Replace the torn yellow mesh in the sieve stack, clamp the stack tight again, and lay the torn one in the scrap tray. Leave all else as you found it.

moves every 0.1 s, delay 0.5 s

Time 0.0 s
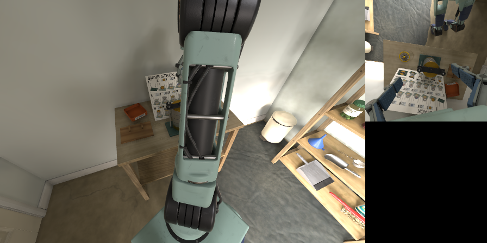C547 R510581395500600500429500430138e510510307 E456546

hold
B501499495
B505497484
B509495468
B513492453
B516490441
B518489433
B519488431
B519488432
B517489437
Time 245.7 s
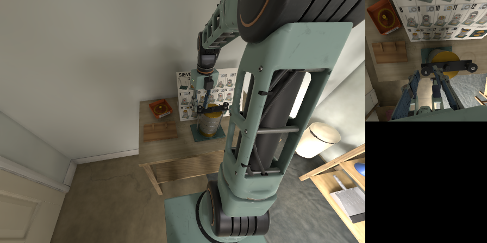C551 R520618371500600500593500536043e527507293 E490550

R509463492
R516466485
R521471479
R525477475
R527483473
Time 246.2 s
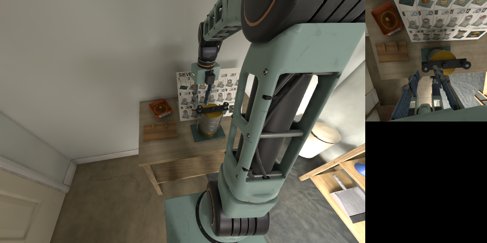C551 R521607370500600501593500536054e528506288 E490550

R528487472
R526490474
R520494480
R513497488
hold
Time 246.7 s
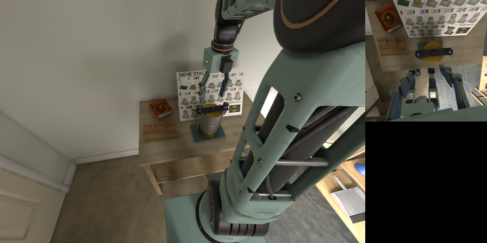C551 R532593359500600501593500536083e529503273 E490550

hold
hold
R500500500
hold
hold
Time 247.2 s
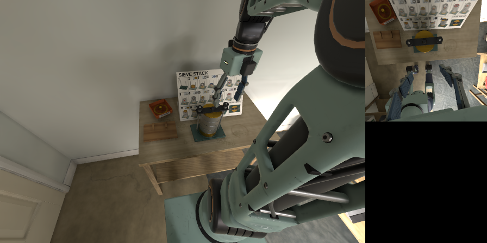C551 R542589350500600501593500536083e530502265 E490550

hold
hold
hold
hold
hold
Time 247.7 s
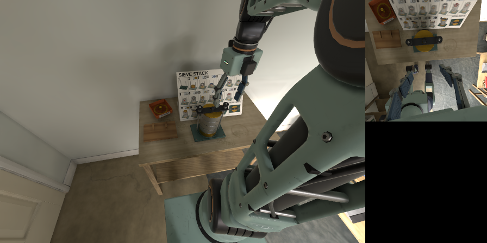C551 R542589350500600500593500536083e530502265 E490550

hold
hold
hold
hold
hold
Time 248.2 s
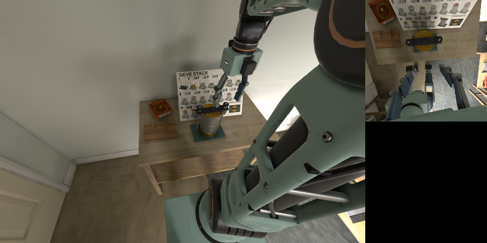C551 R542589350500600500593500536083e530502265 E490550

done
